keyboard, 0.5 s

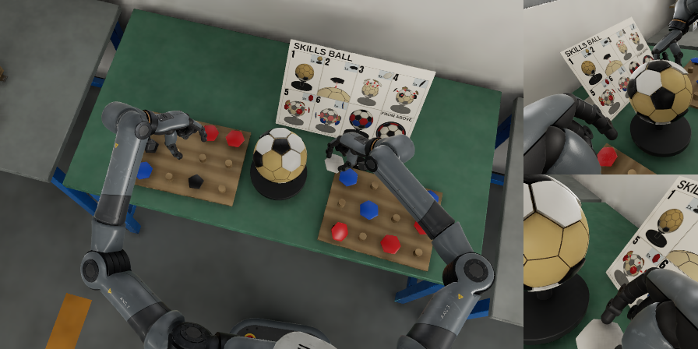R 218 1419 532, -34 91 -24, -47 6 88, 20, tips 16 21 123, 26 71 125, 6 45 64, -14 43 57. L -191 1287 526, 28 91 -30, -72 -1 -69, 41, tips 17 -7 123, 27 -85 125, 6 -44 75, -13 -40 67. Base. Camera 2334, 0 95 33, 100 0 0

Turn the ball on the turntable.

R> x15 thumb 0 2 0 index -1 -2 0 middle 0 0 -1 ring 0 1 -1 L> d41 r11 i4 e3 j3 z20 thumb 0 13 0 index 1 -13 0
